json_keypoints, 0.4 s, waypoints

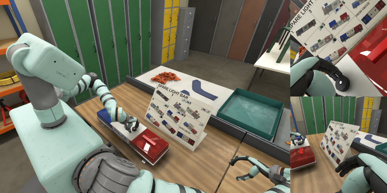R 440 -454 214, -46 54 -71, 76 64 0, 49, tips 12 8 105, 18 70 106, 3 70 105. L 372 86 108, -1 -1 -100, -100 -6 1, 44, tips 13 -11 104, 18 -68 105, 4 -68 105. Base. Camera -39 -415 806, 59 57 -57, 69 -72 -1
{"right": {"points": [494.6, -518.4, 299.1, 413.6, -476.0, 214.1, 466.2, -431.6, 214.0], "thumb": [12.4, 8.5, 104.6], "index": [17.8, 69.9, 105.5], "middle": [3.1, 69.8, 105.1]}, "left": {"points": [373.5, 87.8, 227.9, 340.1, 84.5, 108.3, 404.4, 88.2, 107.6], "thumb": [12.9, -10.8, 104.1], "index": [17.7, -67.6, 105.0], "middle": [3.6, -67.8, 105.2]}, "base": [0.0, 0.0, 0.000]}

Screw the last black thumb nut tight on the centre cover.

{"right": {"points": [494.5, -517.4, 299.6, 413.3, -475.0, 214.8, 466.1, -430.4, 214.6], "thumb": [12.5, 8.5, 104.7], "index": [17.8, 70.0, 105.5], "middle": [3.2, 69.9, 105.0]}, "left": {"points": [373.9, 88.2, 227.9, 342.8, 84.9, 108.1, 403.2, 89.2, 107.6], "thumb": [12.9, -13.8, 104.1], "index": [17.7, -64.6, 105.0], "middle": [3.6, -64.9, 105.2]}, "base": [0.0, 0.1, 0.000]}
